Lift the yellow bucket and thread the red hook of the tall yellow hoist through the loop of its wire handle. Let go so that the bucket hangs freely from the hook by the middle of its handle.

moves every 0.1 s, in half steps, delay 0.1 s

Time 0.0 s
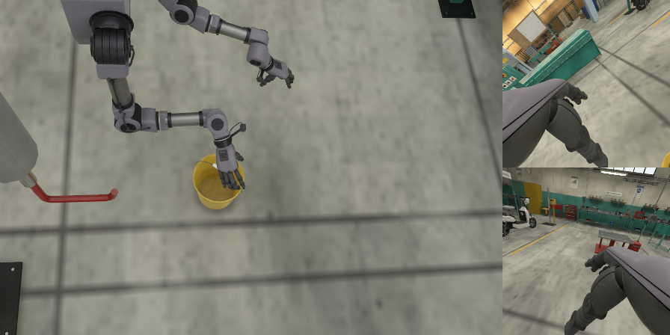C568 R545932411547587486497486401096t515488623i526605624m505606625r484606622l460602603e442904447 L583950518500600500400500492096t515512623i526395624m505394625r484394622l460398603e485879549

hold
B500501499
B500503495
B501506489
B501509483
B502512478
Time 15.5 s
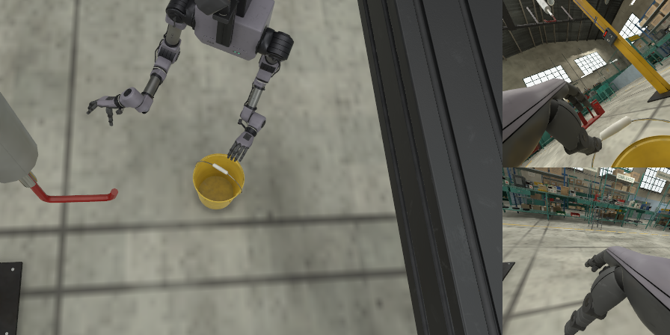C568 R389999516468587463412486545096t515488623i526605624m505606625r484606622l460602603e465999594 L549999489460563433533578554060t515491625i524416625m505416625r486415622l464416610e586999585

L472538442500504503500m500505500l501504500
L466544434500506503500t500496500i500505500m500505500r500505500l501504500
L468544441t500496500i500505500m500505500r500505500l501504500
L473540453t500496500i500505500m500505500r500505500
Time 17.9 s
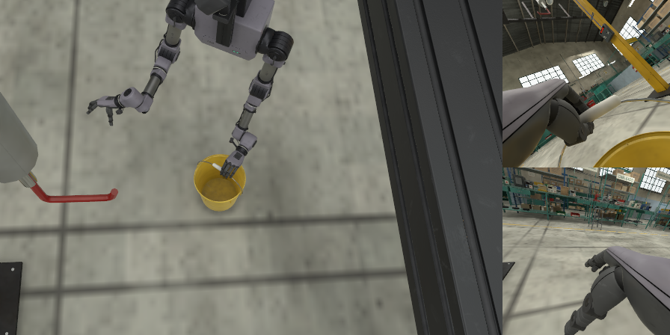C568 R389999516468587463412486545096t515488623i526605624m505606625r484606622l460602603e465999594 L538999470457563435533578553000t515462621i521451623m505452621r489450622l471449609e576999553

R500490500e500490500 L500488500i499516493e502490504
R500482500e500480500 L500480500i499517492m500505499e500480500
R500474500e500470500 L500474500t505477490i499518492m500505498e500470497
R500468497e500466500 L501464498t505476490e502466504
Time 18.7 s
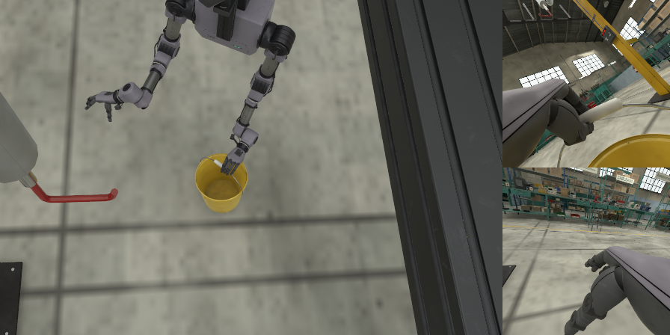C568 R389999516468587463412486545096t515488623i526605624m505606625r484606622l460602603e465999594 L538999470457563435534578553000t514464622i521451625m505455622r489453622l472452609e577999556

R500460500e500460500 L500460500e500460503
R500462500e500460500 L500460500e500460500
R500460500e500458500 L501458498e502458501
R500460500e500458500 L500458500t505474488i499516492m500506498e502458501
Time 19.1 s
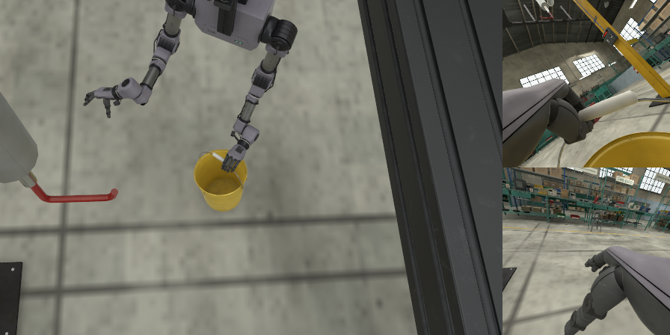C568 R389999516468587463412486545096t515488623i526605624m505606625r484606622l460602603e465998594 L538999470457563435533578553000t514461622i520455624m505454623r489453622l472452609e577998556

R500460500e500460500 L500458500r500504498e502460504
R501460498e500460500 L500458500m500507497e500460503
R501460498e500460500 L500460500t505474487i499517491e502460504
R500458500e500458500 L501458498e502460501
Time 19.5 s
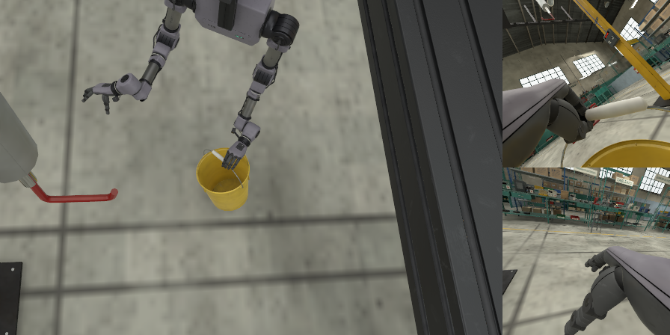C568 R389999516468587463412486545096t515488623i526605624m505606625r484606622l460602603e465989594 L538999470457562435533578553000t514460622i520454624m505455624r490456620l472452609e577990556

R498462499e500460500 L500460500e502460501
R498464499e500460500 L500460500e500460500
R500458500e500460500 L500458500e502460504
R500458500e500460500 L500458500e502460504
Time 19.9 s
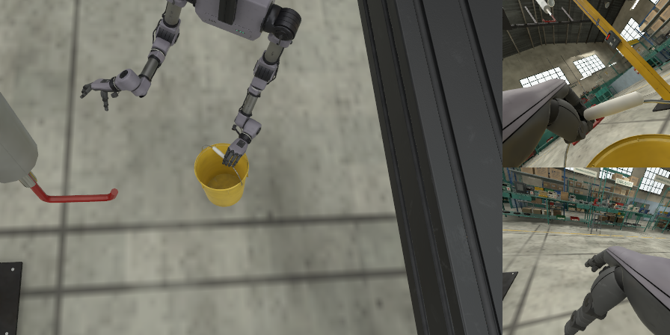C568 R389999516468587463412486545096t515488623i526605624m505606625r484606622l460602603e465980594 L538999470457562435533578553000t513460622i520454624m505455624r490457620l472452609e577981556

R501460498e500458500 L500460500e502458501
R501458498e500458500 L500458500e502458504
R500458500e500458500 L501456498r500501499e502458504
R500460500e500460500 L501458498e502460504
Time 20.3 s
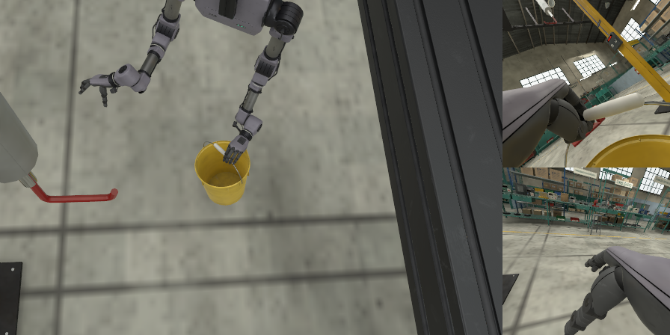C568 R389998516468587463412486545096t515488623i526605624m505606625r484606622l460602603e465971594 L538999470457563435533578553000t513460622i520454624m505455624r490457620l472452609e577972556

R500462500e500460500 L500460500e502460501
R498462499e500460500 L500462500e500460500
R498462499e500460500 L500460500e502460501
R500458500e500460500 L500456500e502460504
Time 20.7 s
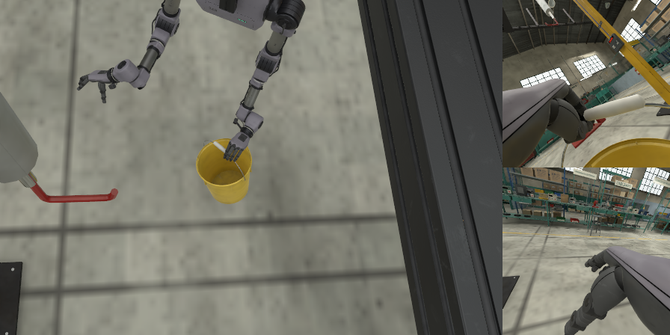C568 R389989516468587463412486545096t515488623i526605624m505606625r484606622l460602603e464962594 L538999470457562435533578553000t513460622i520454624m505455624r490457619l472452609e576963556

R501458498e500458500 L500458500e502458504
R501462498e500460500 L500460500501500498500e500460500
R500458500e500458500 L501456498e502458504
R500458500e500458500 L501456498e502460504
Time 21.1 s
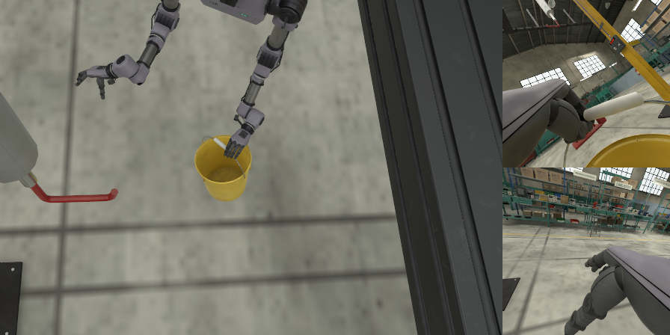C568 R389979516468587463412486545096t515488623i526605624m505606625r484606622l460602603e465953594 L538999470458563435534578553000t513460622i520454624m505455624r490457619l472452609e577954556

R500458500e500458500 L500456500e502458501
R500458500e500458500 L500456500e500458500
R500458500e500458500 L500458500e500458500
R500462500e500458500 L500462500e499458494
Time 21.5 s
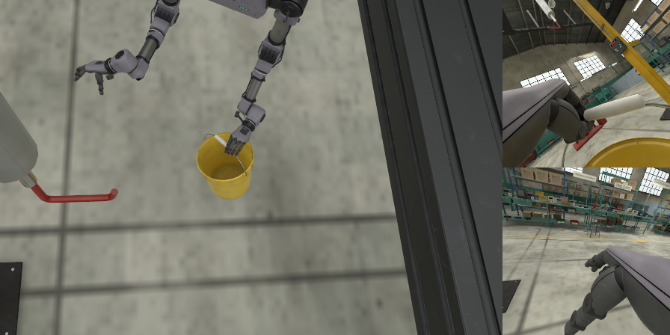C568 R389971516468587463412486545096t515488623i526605624m505606625r484606622l460602603e465944594 L538999470458563435534578553000t513460622i520454624m505455624r490457619l472452609e577945556

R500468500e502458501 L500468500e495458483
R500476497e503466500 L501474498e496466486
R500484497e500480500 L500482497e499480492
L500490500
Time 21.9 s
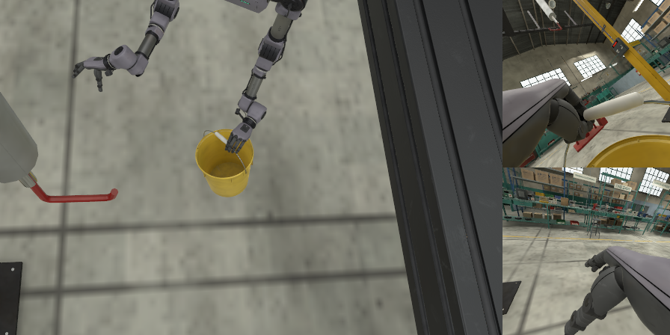C568 R389965515468587463412486545096t515488623i526605624m505606625r484606622l460602603e465936594 L538999470458563435534578553000t513460622i520454624m505455624r490457619l472452609e576937553

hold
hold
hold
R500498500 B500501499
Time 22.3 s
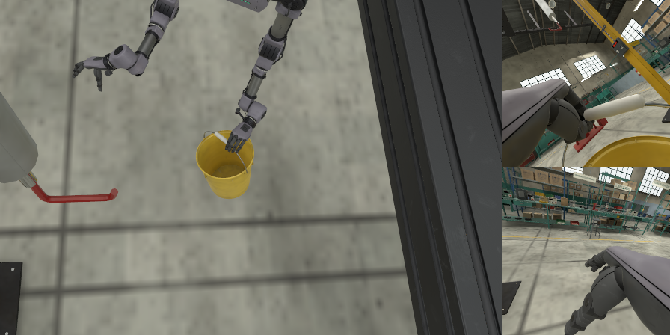C568 R389965516468587463412486545096t515488623i526605624m505606625r484606622l460602603e465936594 L538999470458563435534578553000t513460622i520454624m505455624r490457619l472452609e576937553

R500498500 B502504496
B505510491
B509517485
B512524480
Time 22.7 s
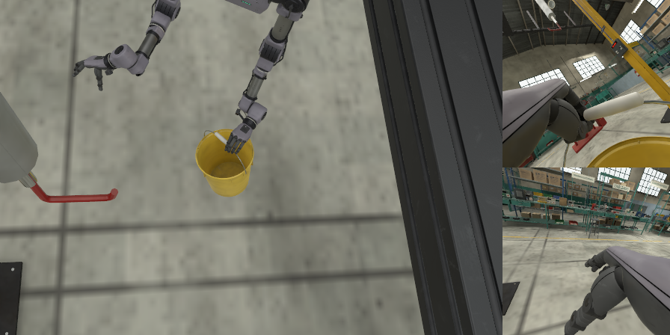C568 R390965516467587464413486547096t515488623i526605624m505606625r484606622l460602603e468936592 L538999467456563436535578552000t513460622i520454624m505455624r490457619l472452609e578937549

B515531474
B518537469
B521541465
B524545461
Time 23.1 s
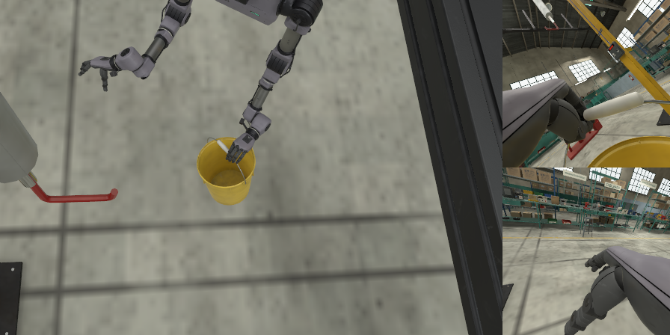C568 R396965517464587467417487554096t515488623i526605624m505606625r484606622l460602603e481936586 L540999455451563440540578549000t513460622i520454624m505455624r490457619l472452609e586937533

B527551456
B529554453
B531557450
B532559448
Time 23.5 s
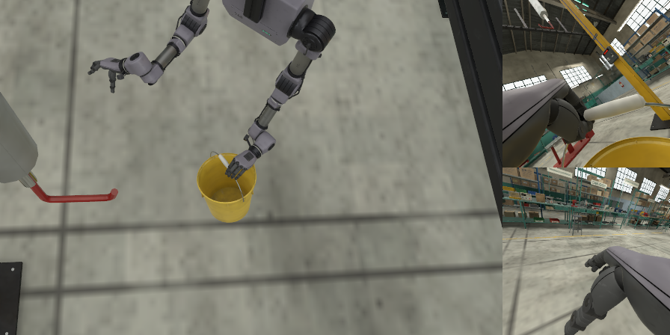C568 R406965517460587472426487566096t515488623i526605624m505606625r484606622l460602603e499936573 L539999435443563448546578543000t513460622i520454624m505455624r490457619l472452609e596937506

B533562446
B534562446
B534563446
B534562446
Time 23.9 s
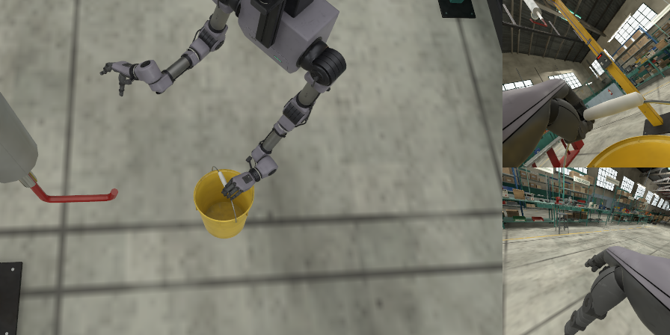C568 R417965515455587480439487578096t515488623i526605624m505606625r484606622l460602603e518936555 L533999410434563459553578533000t513460622i520454624m505455624r490457620l472452609e602937473

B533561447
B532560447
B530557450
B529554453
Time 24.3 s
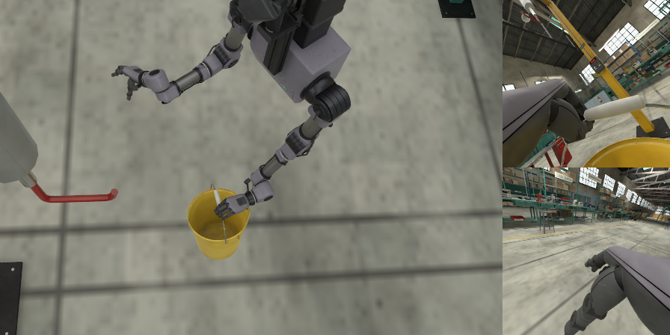C568 R426965512453587486450487586096t515488623i526605624m505606625r484606622l460602603e532936536 L526999392429563469557578526000t513460622i520454624m505455624r490457619l472452609e603937441

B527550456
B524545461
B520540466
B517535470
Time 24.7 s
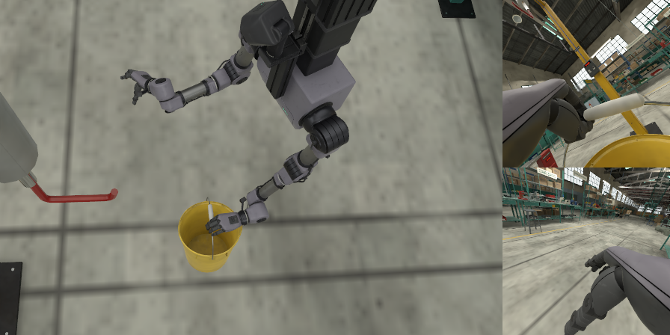C568 R433965508452587492461487591096t515488623i526605624m505606625r484606622l460602603e542936519 L518999377426563478560578518000t513460622i520454624m505455624r490457620l472452609e600937416

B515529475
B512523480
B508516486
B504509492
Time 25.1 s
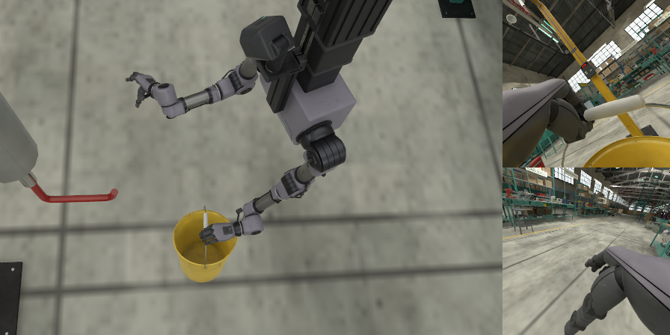C568 R436965506451587496467486594096t515488623i526605624m505606625r484606622l460602603e546936510 L512999370424563483561578514000t513460622i520454624m505455624r490457620l472452609e597937404

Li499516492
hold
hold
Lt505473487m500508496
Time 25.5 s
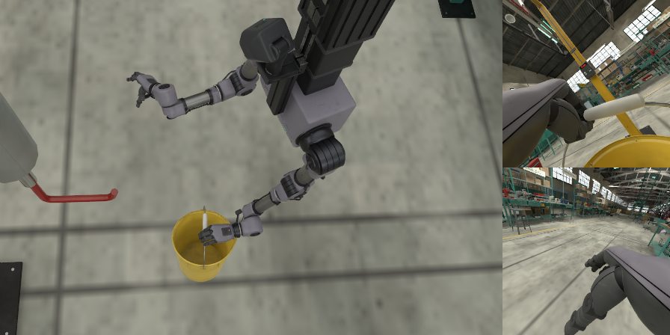C568 R437965507451587496468486594096t515488623i526605624m505606625r484606622l460602603e546936509 L512999370424563483561578514000t513460622i520454624m505455624r490457620l472452609e597937403

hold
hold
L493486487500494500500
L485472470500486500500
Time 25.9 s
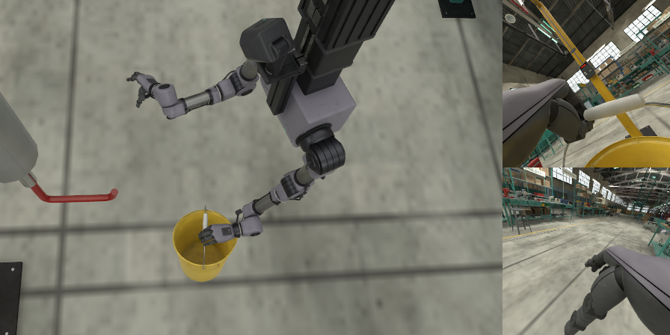C568 R437965507451587496468486594096t515488623i526605624m505606625r484606622l460602603e546936509 L512999368424563482561578516000t513460622i520454624m505455624r490457620l472452609e598937404

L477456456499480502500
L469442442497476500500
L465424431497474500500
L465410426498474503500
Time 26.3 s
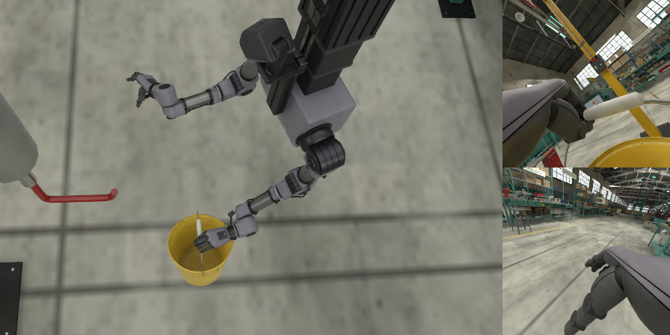C568 R437965507451587496468486594096t515488623i526605624m505606625r484606622l460602603e546936509 L505999354429562467556579526000t513460622i520454624m505455624r490457620l472452609e602937407

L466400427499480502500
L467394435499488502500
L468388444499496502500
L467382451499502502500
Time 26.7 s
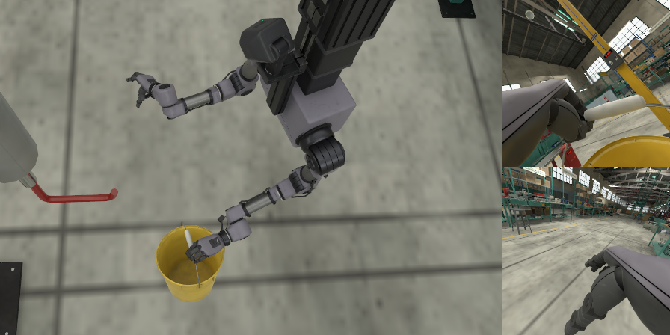C568 R437965507451587496468486594096t515488623i526605624m505606625r484606622l460602603e546936509 L499981342431561462553579530000t513460622i520454624m505455624r490457619l472452609e606937407

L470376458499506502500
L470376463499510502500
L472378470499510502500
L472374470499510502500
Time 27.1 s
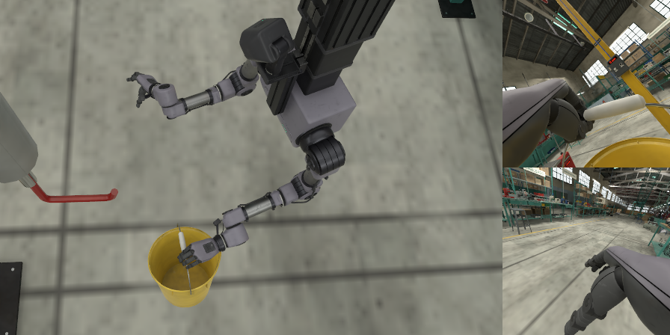C568 R437965507451587496468486594096t515488623i526605624m505606625r484606622l460602603e546936509 L492954334428560466555580526000t513460622i520454624m505455624r490457620l472452609e606938401

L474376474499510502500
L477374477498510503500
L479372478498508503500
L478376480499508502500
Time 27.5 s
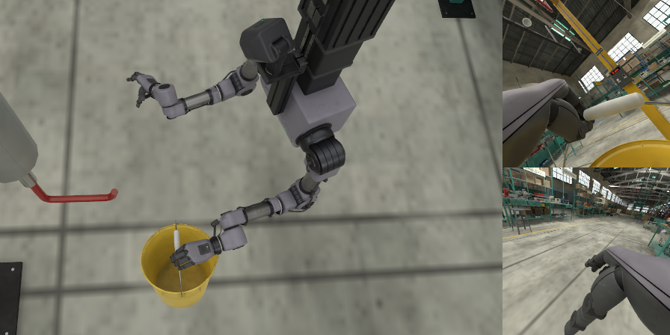C568 R437965506451587496468486594096t515488623i526605624m505606625r484606622l460602603e546936509 L487927329425559471555581521000t513460622i520454624m505455624r490457620l472452609e602937390

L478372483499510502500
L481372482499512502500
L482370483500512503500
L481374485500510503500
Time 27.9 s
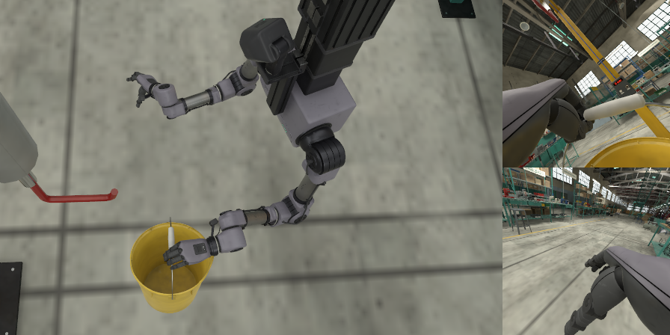C568 R437965506451587496468486594096t515488623i526605624m505606625r484606622l460602603e546936509 L482896325421558478556582516000t513460622i520454624m505455624r490457620l472452609e593934374

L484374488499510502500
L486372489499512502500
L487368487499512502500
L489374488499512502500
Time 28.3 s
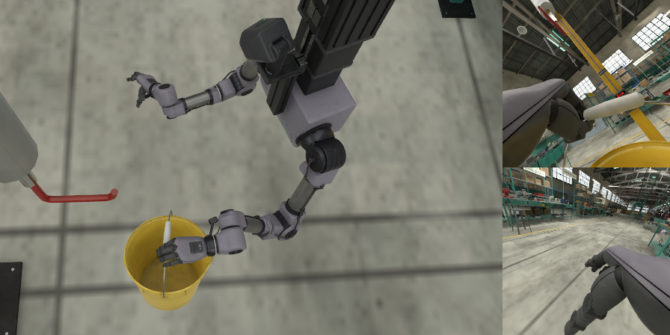C568 R437965506451587496468486594096t515488623i526605624m505606625r484606622l460602603e546936509 L478868323419557485556582510000t513460622i520454624m505455624r490457620l472452609e580924357

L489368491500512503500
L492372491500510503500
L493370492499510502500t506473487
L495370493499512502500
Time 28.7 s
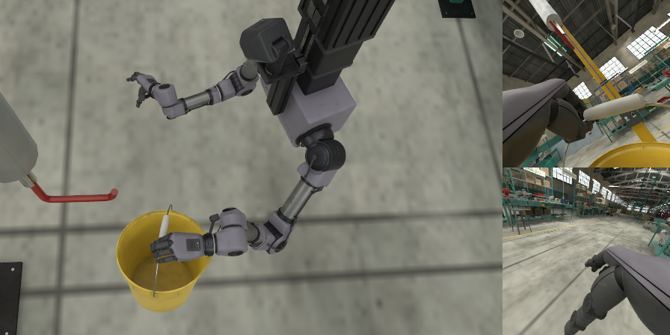C568 R437965507451587496468486594096t515488623i526605624m505606625r484606622l460602603e546936509 L476840321417556491555583505000t513460622i520454624m505455624r490457620l472452609e567907343

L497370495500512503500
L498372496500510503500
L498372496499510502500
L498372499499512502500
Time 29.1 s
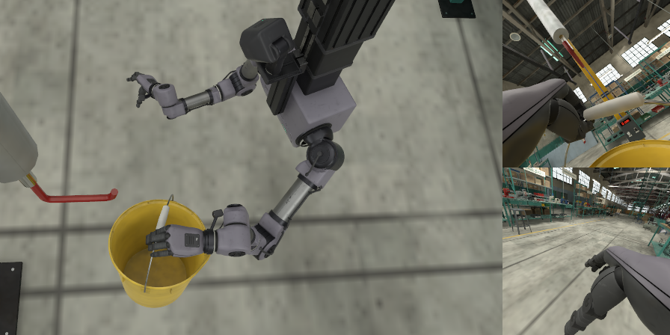C568 R437965507451587496468486594096t515488623i526605624m505606625r484606622l460602603e546936509 L476812320416555499555584501000t514460622i520454624m505455624r490457620l472452609e554886335

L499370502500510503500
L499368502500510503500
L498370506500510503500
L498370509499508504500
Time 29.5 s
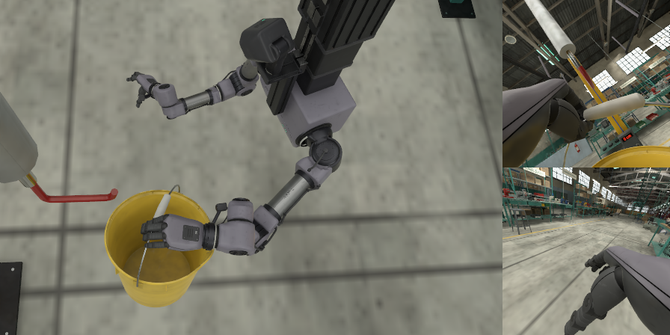C568 R437965506451587496468486594096t515488623i526605624m505606625r484606622l460602603e546936509 L475784322415553506553585496000t514460622i520454624m505455624r490457620l472452609e543859335

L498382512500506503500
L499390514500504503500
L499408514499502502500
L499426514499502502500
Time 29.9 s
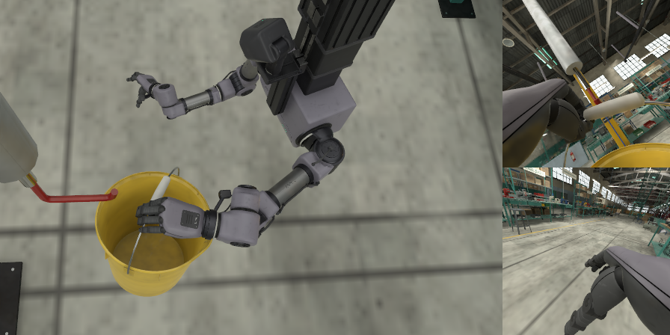C568 R437965506451587496468486594096t515488623i526605624m505606625r484606622l460602603e546936509 L475764324415552509552585495000t514460622i520454624m505455624r490457620l472452609e540836341

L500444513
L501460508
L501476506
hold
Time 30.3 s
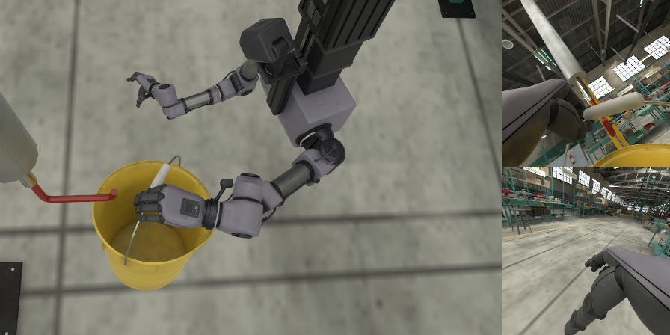C568 R437965506451587496468486594096t515488623i526605624m505606625r484606622l460602603e546936509 L475755327415552510552585494000t514460622i520454624m505455624r490457620l472452609e540826344

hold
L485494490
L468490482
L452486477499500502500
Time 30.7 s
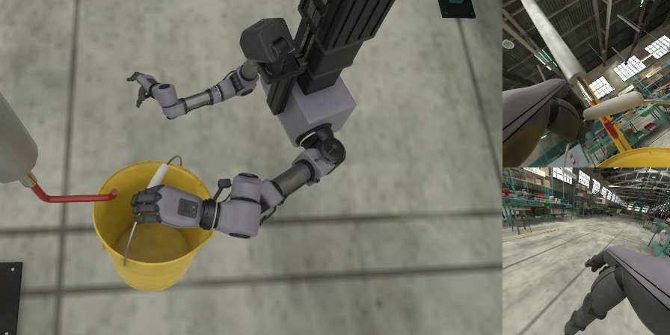C568 R437965507451587496468486594096t515488623i526605624m505606625r484606622l460602603e546936509 L471754325415552510552585494000t514460622i520454624m505455624r490457620l472452609e540824345

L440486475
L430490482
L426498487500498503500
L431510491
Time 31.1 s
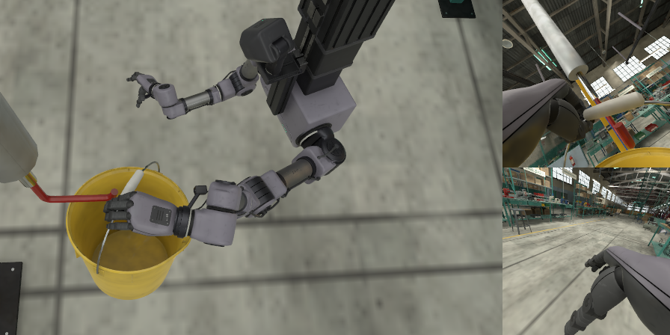C568 R437965507451587496468486594096t515488623i526605624m505606625r484606622l460602603e546936509 L455753320414551510551586494000t514460622i520454624m505455624r490457620l472452609e542812351

L438520494
L453526495
L464530497
L477530500
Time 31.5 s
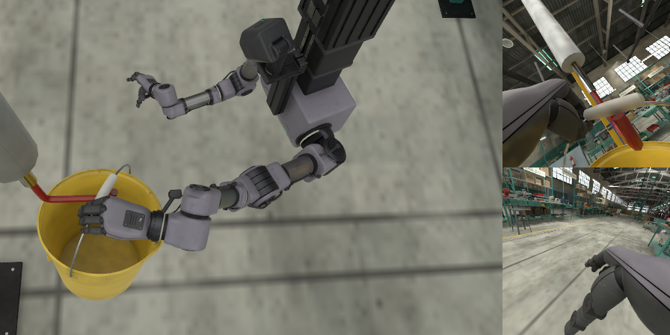C568 R437965507451587496468486594096t515488623i526605624m505606625r484606622l460602603e546936509 L446758319414551509550586495000t514460622i520454624m505455624r490457620l472452609e543808354

L487528500
L493522499t505472487
L498518499
L500512500
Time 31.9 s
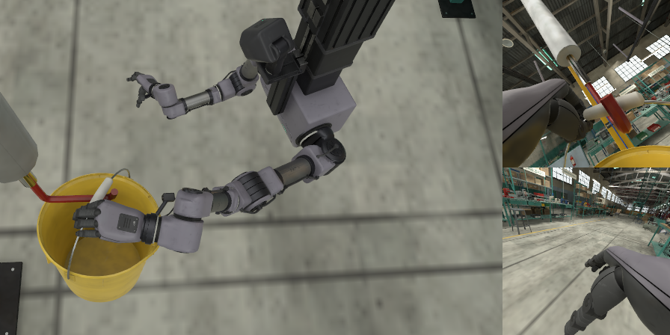C568 R437965507451587496468486594096t515488623i526605624m505606625r484606622l460602603e546936509 L444764319414550509550586495000t513460622i520454624m505455624r490457620l472452609e538817352

L500510500
L500506500
L501506498
L501506498
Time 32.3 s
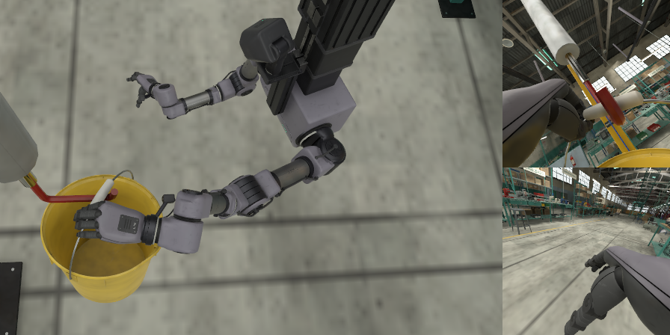C568 R437965507451587496468486594096t515488623i526605624m505606625r484606622l460602603e546936509 L444766319414550509550586495000t513459622i520454624m505455624r490457620l472452609e537820351

L500506500500500497500
L500504500t505472486
L500502500
L500502500
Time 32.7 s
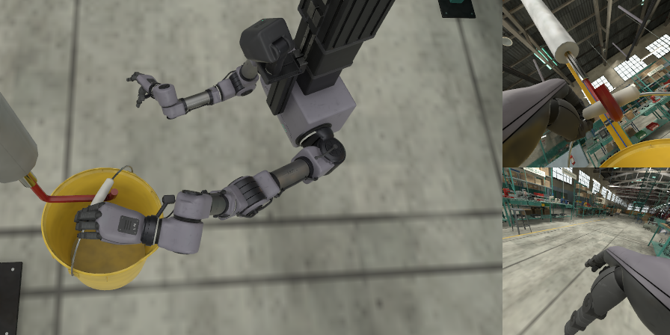C568 R437965506451587496468486594096t515488623i526605624m505606625r484606622l460602603e546936509 L444767319415551509551586495000t514459622i520453624m505455624r490457620l472452609e537821351

Li499518491
hold
hold
L500498500500500500500
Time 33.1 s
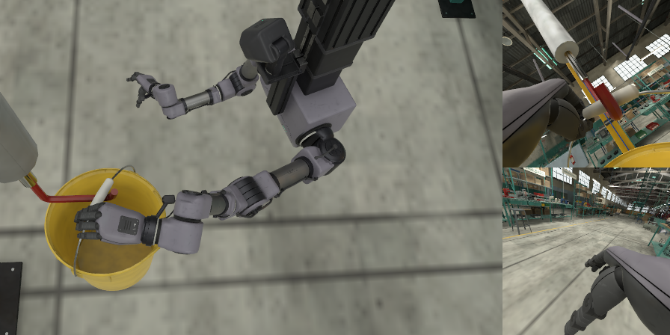C568 R437965506451587496468486594096t515488623i526605624m505606625r484606622l460602603e546936509 L444767319415551509551586495000t514459622i520453625m505455624r490457620l472452609e537821351

hold
hold
hold
L500502500t504477489i499515492m500507496
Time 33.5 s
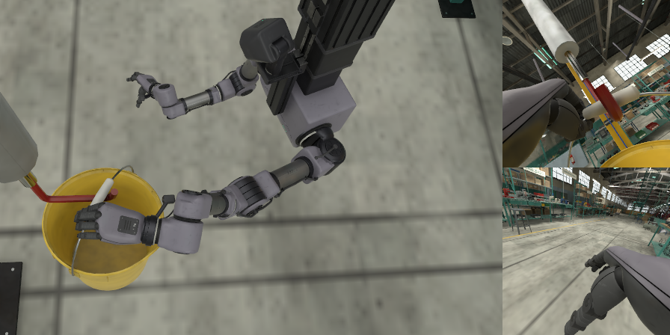C568 R437965506451587496468486594096t515488623i526605624m505606625r484606622l460602603e546936509 L444767319415551509551586495000t514459622i520453625m505455624r490457620l472452609e537821351

Lt502490496i499507497m500503498
Lt500501500i500499500m500499500r500499500
Li500499500m500499500l500499500
Lt499501499i500499500m500499500r500498500
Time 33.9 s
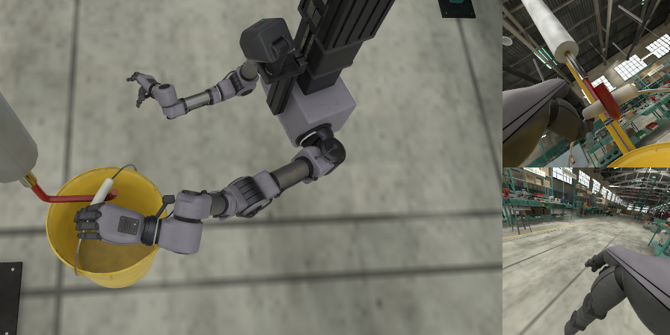C568 R437965507451587496468486594096t515488623i526605624m505606625r484606622l460602603e546936509 L444767319415551509551586495000t514462623i521451625m505453625r489456620l472452609e537821351

Lt499501499i500499500m500498500l500498500
Lt499501499i500498501m500497500r500497500l499497500
Lt499505500i501493501m500492501r499492501l499493500
Lt501510502i501487501m500486501r499488501l498491500
